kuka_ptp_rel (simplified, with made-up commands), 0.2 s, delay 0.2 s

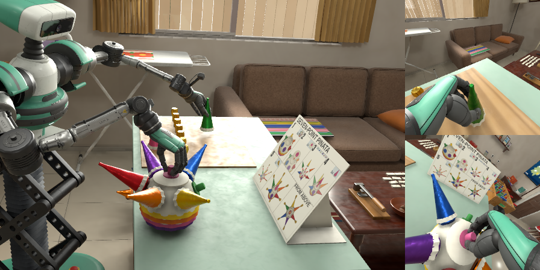R joints 77 42 -59 98 54 -78 37, 596 -142 188, 0 0 -100, 98 20 0, 14, tips 17 31 124, 21 61 126, 4 60 125, -13 54 121, -28 56 109. L joints 80 89 -87 97 38 -63 137, 514 606 111, 58 4 -81, 11 -99 3, 27, tips 16 -25 124, 22 -65 125, 4 -68 126, -12 -61 122, -28 -63 109. Torso joints 239. Base. Camera 977 -1317 801, -22 90 -37, 96 27 7

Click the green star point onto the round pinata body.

R: PTP_REL {A1 -0.32, A2 -0.10, A3 1.36, A4 -3.04, A5 7.32, A6 1.68, A7 -13.77}
R: GRIP(0.3)
R: SET_thumb({thumb_x 0.0, thumb_y 1.8, thumb_z -0.4})
R: SET_index({index_x -0.1, index_y -0.9, index_z -0.4})
L: PTP_REL {A1 0.66, A2 -2.13, A3 2.50, A4 2.58, A5 4.65, A6 -1.56, A7 -0.59}
L: GRIP(11.1)
L: SET_thumb({thumb_x -0.2, thumb_y -4.4, thumb_z -1.7})
L: SET_index({index_x 0.5, index_y 1.4, index_z -1.0})
L: SET_middle({middle_x 0.3, middle_y 1.4, middle_z -0.3})
